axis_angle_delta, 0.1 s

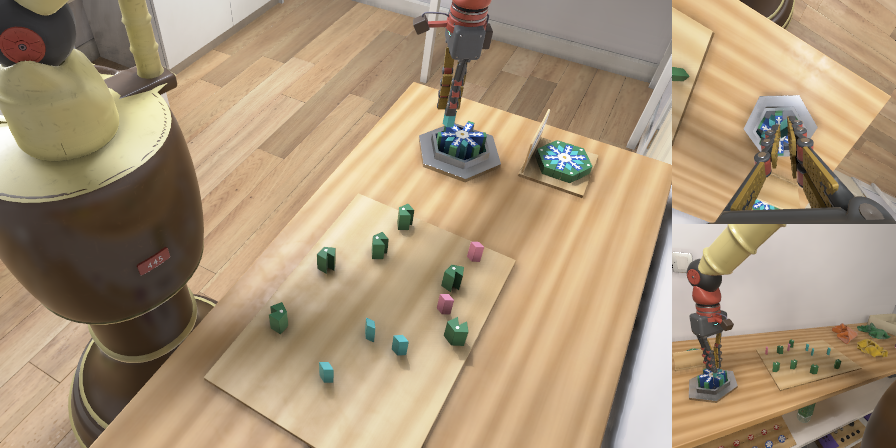R 364 613 117, 0 -1 -100, -71 70 -1, 11. Camera 855 -209 773, -47 48 -74, 71 70 1

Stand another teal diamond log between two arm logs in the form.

position: -0.1 0.5 -0.5; rotation: 0.99 0.12 -0.01 0.5; gripper: 0.0
